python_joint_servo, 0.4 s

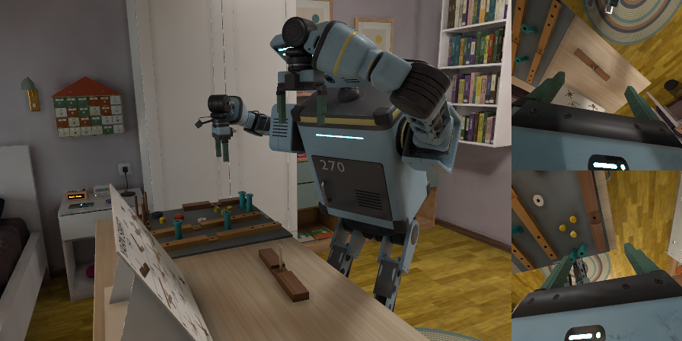R joints -57 65 106 134 -76 110 47, 218 -494 212, -1 -1 -100, -45 -89 1, 96. L joints 138 16 -71 86 -66 115 -100, 429 52 395, 0 0 -100, 0 100 0, 110. Torso joints 425. Base. Camera 1213 634 482, -71 -67 -22, -68 73 -3
right.servo_j([-0.995, 1.127, 1.854, 2.335, -1.323, 1.926, 0.822])
right.gripper.move(0.096)
left.servo_j([2.417, 0.275, -1.236, 1.506, -1.159, 2.015, -1.748])
left.gripper.move(0.110)
torso.move(0.425)
base.move(0.000, 0.000, 0.000)

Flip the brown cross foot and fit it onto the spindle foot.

right.servo_j([-0.932, 1.059, 1.566, 2.391, -1.512, 1.778, 0.783])
right.gripper.move(0.060)
left.servo_j([2.419, 0.275, -1.235, 1.505, -1.158, 2.015, -1.748])
